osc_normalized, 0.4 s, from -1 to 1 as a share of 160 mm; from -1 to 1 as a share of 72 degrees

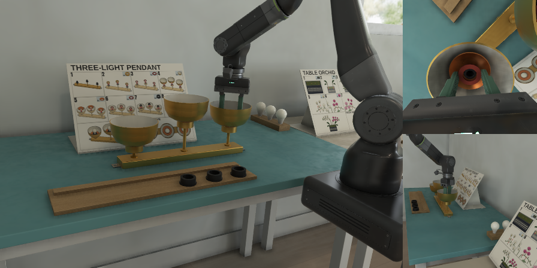R 491 164 134, 0 0 -100, 65 76 0, 46. Base. Camera -500 825 416, 84 -47 -29, -47 -88 6

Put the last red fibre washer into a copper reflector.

[0.004, -0.001, -0.055, 0.000, 0.000, 0.000, 0.21, 0.000, 0.000, 0.000]
